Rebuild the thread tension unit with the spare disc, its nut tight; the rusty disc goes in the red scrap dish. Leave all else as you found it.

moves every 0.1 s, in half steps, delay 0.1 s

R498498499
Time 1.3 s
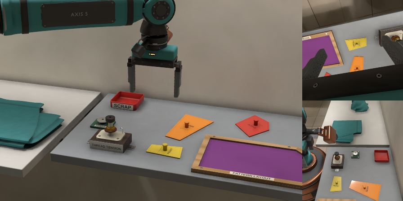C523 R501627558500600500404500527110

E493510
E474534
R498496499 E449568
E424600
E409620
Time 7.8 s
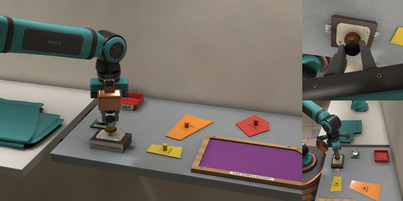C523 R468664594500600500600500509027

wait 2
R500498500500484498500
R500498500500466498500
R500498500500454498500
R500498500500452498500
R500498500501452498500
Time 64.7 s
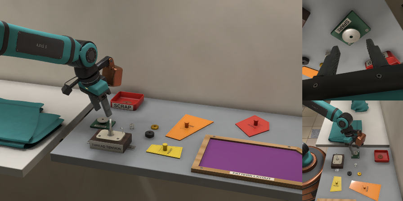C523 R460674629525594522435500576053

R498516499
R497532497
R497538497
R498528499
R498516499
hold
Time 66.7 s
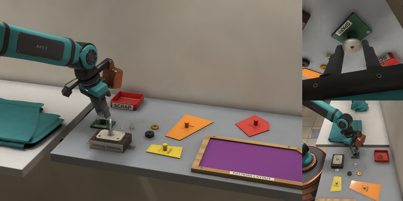C523 R460671628525594521435500576037

R517426428
R525452406500502500500
R529478396
R529496396498502499500
R524502403498502499500
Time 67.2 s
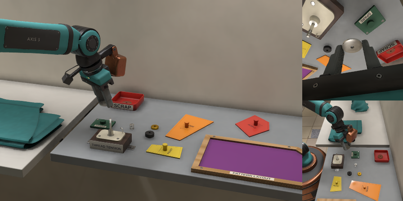C523 R464659612525594522436499576037

R519506419
R513502441
R507502467
hold
hold
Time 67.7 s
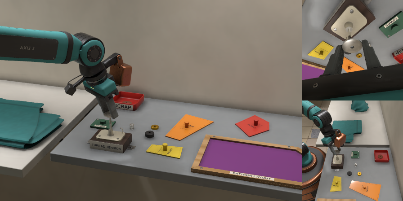C523 R468660595525594521436500577037

hold
R500500497
R500504497
R500508497
R498508499
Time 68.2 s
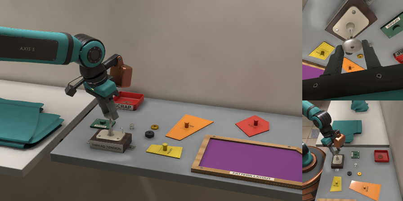C523 R469661595525594521436500577037

R498510499
R498512499
R498520499
R498528499
R498534499
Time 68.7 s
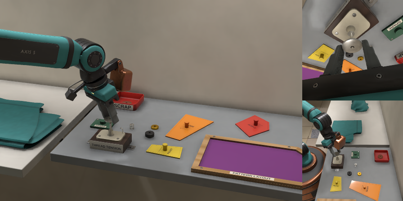C523 R469665595525594521436500577037

R500536500
R498532499
R498524499
R498512499
hold
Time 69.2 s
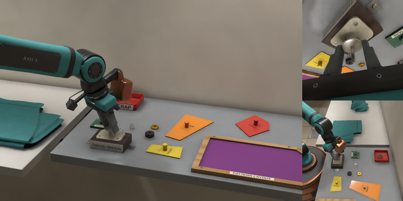C523 R469672595525594521436500577037

hold
hold
R498498499500500500510
hold
hold
hold
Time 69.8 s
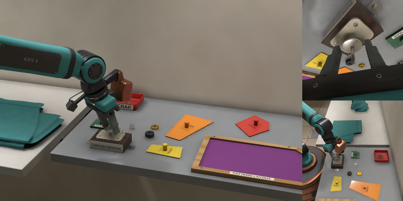C523 R469672595525594521436500577047

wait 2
R500468497
R503442500
R518430515
R539448535500500500497
R566484558
R585518570
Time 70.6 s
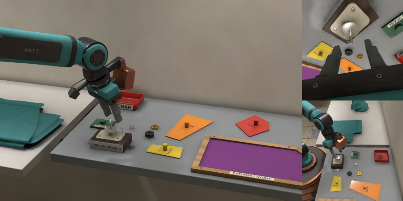C523 R473662599525595521436500577044

R595538579
R595542579501500498500
R593542579
R585544573501500498497
R566544558
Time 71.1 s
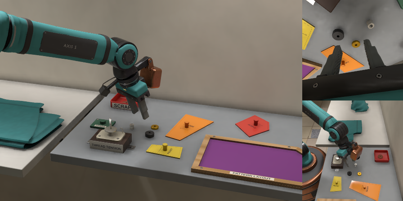C523 R493670615525595521436500577044

R543538539
R522522518
hold
hold
hold
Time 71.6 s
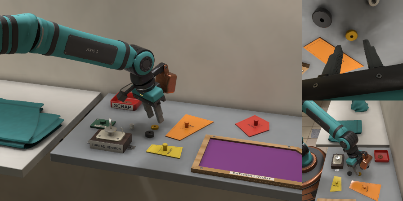C523 R503677624525594521436500577041

hold
R497514500
R497532500
R497538500
R497528497
R497514497
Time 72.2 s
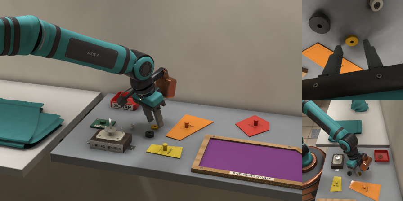C523 R503683624525594521436500577041

hold
hold
R497496500500500500478
hold
hold
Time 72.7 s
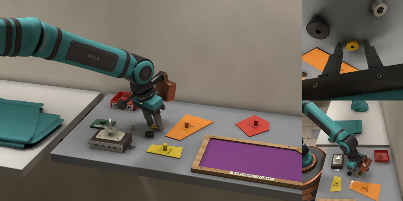C523 R503685624526594521436500577040

hold
hold
R498496499500500500492
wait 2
R498472499
R497446497
R492414494
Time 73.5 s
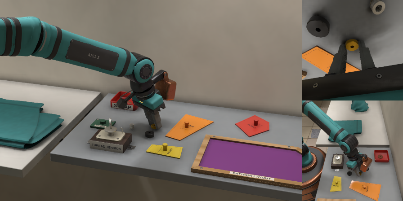C523 R503682624525595521436500577024

R486398489
R469396474
R451408459
R430434440
R418460430
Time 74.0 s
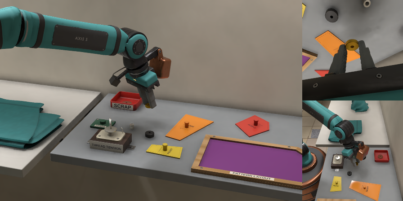C523 R495660617526594521436500577024

R412482424
R409496425
R411502426
R418504430
R434502442
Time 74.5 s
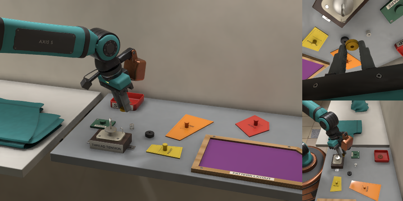C523 R475659600526594521436500577024

R451500459
R472500477
hold
hold
hold
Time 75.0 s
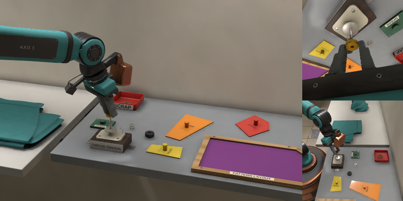C523 R469659595525594521436500577024

hold
R498500499
R498502499
R498506499
R500506497
R500508497
R498510499
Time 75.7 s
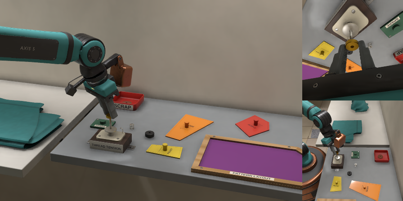C523 R469661595525594521436500577024

R498516499
R498524499
R498530499
R498532499
R498528499
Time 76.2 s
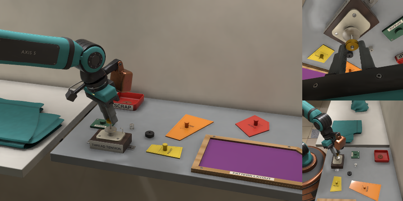C523 R469665595525594521436500577024

R498522499
hold
R498504499
hold
hold
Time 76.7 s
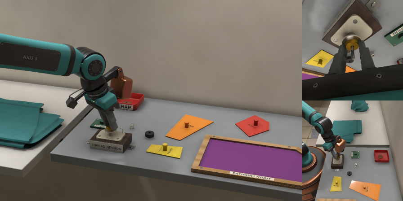C523 R469670595525594521436500577024

hold
R498498499500500500511
hold
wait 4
R500470497
R503446503
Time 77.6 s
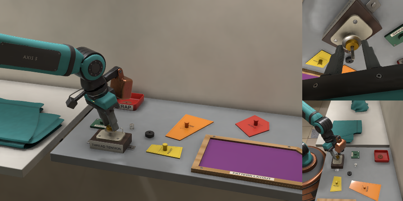C523 R469670595525594521436500577035

R514446527
R529472555
R543512583500498500500
R550536593500498500497
R551552595501496498500
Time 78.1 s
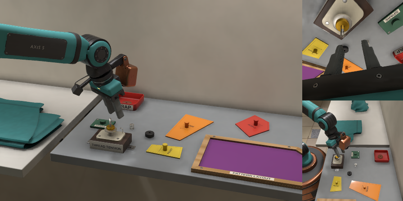C523 R475664606525595521436500577035

R548554590
R535550569
R522542545
R510524522
hold
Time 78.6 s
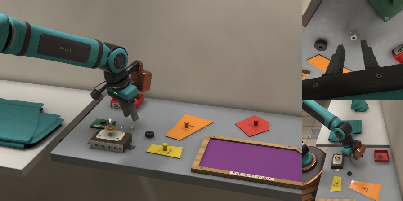C523 R484676622525594521435500576032

hold
hold
R497514500
R497532500
R497538500
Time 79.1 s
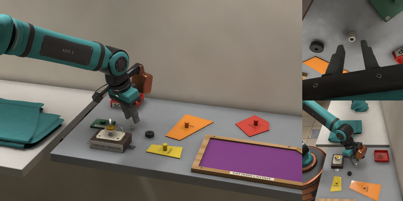C523 R484678623525594522435500576032

R497530497
R497514497
hold
R498498499
R498498499500498500477
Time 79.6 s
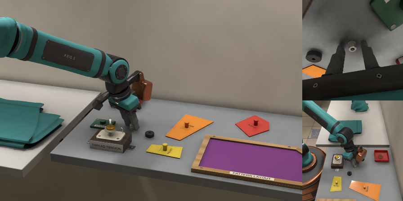C523 R484684623525594522435500576032

hold
R498496499500500500500
hold
hold
R497498500500500500495
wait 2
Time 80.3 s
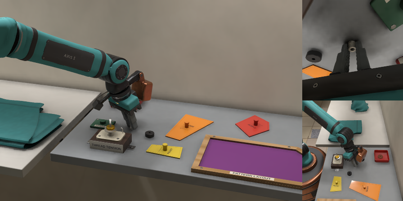C523 R484684623525594522435500576014

hold
R498474499
R497448497
R495416493
R492402485
R482400469
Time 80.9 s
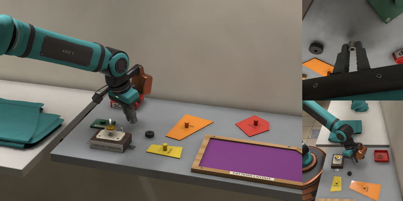C523 R484676623525594522435500576014

R469410447500502500500
R458434426
R451458410500504500500
R449482406
R450494410
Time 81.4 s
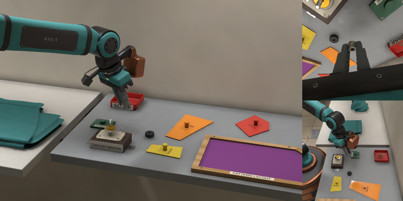C523 R476658608525594522436500577014

R461500428
R471502447
R483500470
R492500485500502500500
hold
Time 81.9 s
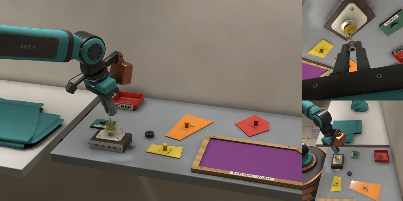C523 R469659595525594521436500577014

hold
hold
R500500500
R500504500
R498506499
R498508499
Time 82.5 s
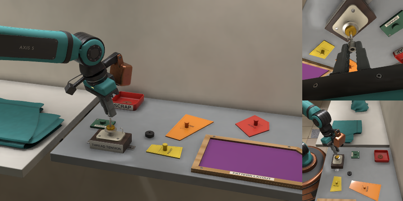C523 R469660595526594521437500577014

R500510497
R500514497
R498520499
R498528499
R498530499
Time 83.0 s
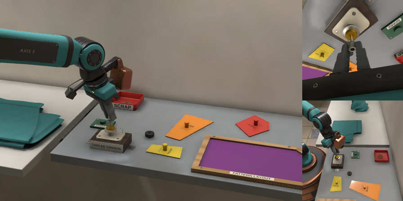C523 R469663595526594521437500577014

R498526499
R498514499
hold
hold
hold
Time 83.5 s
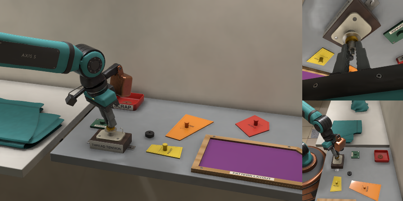C523 R469668595526594521437500577014

R498498499500500500511
hold
hold
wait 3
R501470498
R509450502497500503506
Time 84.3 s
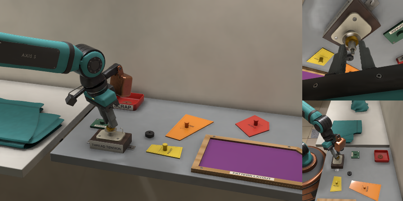C523 R469668595526594521437500577025

R537460515492500509500
R567496529486500517509
R591530541482500522500
R597546543481500523505
R594552540481500523500
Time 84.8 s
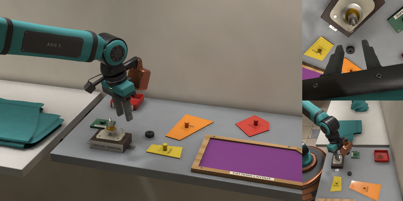C523 R484666602513598511437500577042

R586552537482500522500
R565546528486500517500
R542540519488500511500
R519522508
R506508502497500503503
